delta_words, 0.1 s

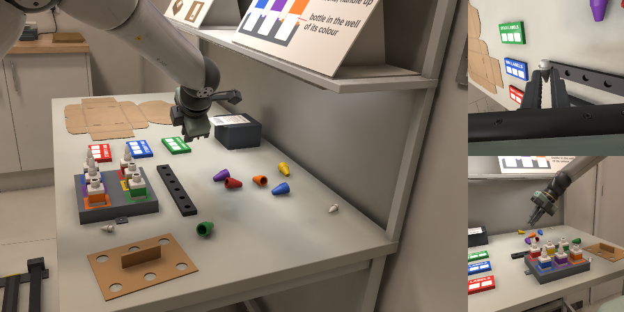R -94 334 908, -17 75 64, 36 65 -67, 11. Base. Camera 465, 2 39 92, 100 -5 0

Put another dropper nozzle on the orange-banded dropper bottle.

R left 34 up 3 near 35 tipaway 5 cw 12 tipleft 18 close 5
